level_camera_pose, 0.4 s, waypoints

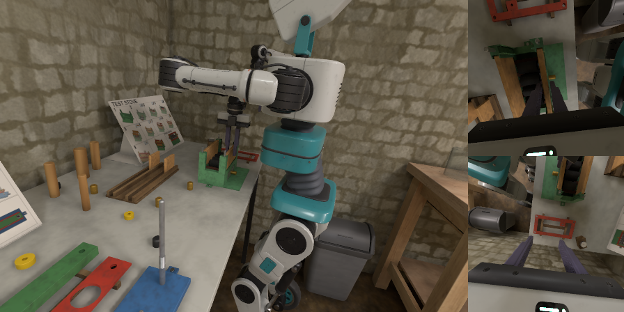R 106 158 1156, 0 100 0, -97 0 23, 68. L 20 318 916, 0 100 -1, 97 0 -24, 22. Base. Camera 430, 4 34 94, 99 -10 0
R527540539500600500403500523068 L505579479500600499597500476022 B500500500

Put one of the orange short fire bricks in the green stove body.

L505575479500600499597500475022
